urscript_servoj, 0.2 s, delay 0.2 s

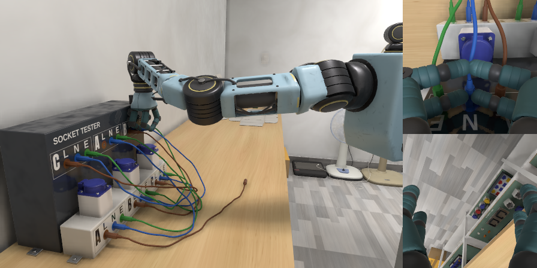R joints 146 68 -120 127 118 -97 -35, 345 -249 276, 0 0 -100, 0 100 0, 112, tips 19 -66 131, 19 66 131, -19 66 131, -19 -66 131. L joints 56 72 -32 63 70 -108 -50, 435 605 177, -1 -1 -100, -84 53 0, 0, tips 19 5 108, 19 -7 109, -19 -9 107, -19 9 107. Torso joints 665. Base. Camera -477 690 416, 93 -27 -26, -28 -96 0
servoj([2.5456, 1.1933, -2.1003, 2.2191, 2.0667, -1.6910, -0.6082]) # right
rq_move(0) # right
set_thumb([0.019, -0.066, 0.131]) # right
set_index([0.019, 0.066, 0.131]) # right
set_middle([-0.019, 0.066, 0.131]) # right
set_ring([-0.019, -0.066, 0.131]) # right
servoj([0.9778, 1.2622, -0.5590, 1.0947, 1.2146, -1.8835, -0.8731]) # left
rq_move(255) # left
set_thumb([0.019, 0.005, 0.108]) # left
set_index([0.019, -0.007, 0.109]) # left
set_middle([-0.019, -0.009, 0.107]) # left
set_ring([-0.019, 0.009, 0.107]) # left
set_torso([0.665])
set_base([0.000, 0.000, 0.0000])

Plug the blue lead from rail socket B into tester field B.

servoj([2.5449, 1.1911, -2.1001, 2.2180, 2.0672, -1.6903, -0.6078]) # right
servoj([0.9825, 1.2535, -0.5617, 1.0735, 1.2102, -1.8824, -0.8856]) # left
rq_move(180) # left
set_thumb([0.019, 0.024, 0.109]) # left
set_index([0.019, -0.024, 0.109]) # left
set_middle([-0.019, -0.026, 0.109]) # left
set_ring([-0.019, 0.026, 0.109]) # left
set_base([0.000, 0.000, -0.0001])
